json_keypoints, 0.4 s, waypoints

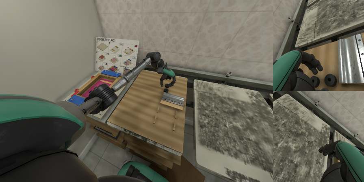R 440 -335 954, 3 -2 -100, 100 -2 3, 96, tips 15 -12 123, 21 106 124, 4 106 125, -13 107 122, -28 104 102. L 616 143 867, -1 0 -100, -53 85 0, 38, tips 15 -20 124, 23 -73 125, 6 -73 125, -10 -40 66, -21 -39 59. Base. Head 30 38. Camera 120 71 1285, 60 38 -71, 50 -87 -5
{"right": {"points": [436.8, -332.7, 1074.2, 381.9, -334.3, 952.7, 497.9, -336.2, 955.8], "thumb": [15.0, -12.1, 123.1], "index": [21.1, 105.7, 124.2], "middle": [4.0, 106.3, 125.3], "ring": [-12.5, 106.7, 121.6], "little": [-28.1, 104.4, 102.2]}, "left": {"points": [617.5, 142.8, 987.1, 600.5, 167.3, 867.3, 631.4, 117.8, 867.0], "thumb": [15.2, -19.8, 124.4], "index": [23.4, -73.0, 125.3], "middle": [5.8, -73.4, 125.4], "ring": [-9.7, -40.3, 66.0], "little": [-21.0, -38.7, 59.3]}, "base": [0.0, 0.0, 0.000], "head": [0.524, 0.663]}

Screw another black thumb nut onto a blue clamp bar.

{"right": {"points": [438.5, -332.0, 1074.9, 382.9, -333.5, 953.8, 498.8, -334.9, 956.1], "thumb": [14.9, -12.0, 123.1]}, "left": {"points": [617.4, 143.5, 975.1, 594.8, 162.4, 855.3, 637.1, 122.6, 855.1], "thumb": [14.1, -19.1, 124.3], "index": [23.5, -73.4, 125.3], "middle": [5.9, -73.3, 125.4], "ring": [-9.8, -40.4, 66.0], "little": [-20.7, -38.6, 59.2]}, "head": [0.536, 0.661]}
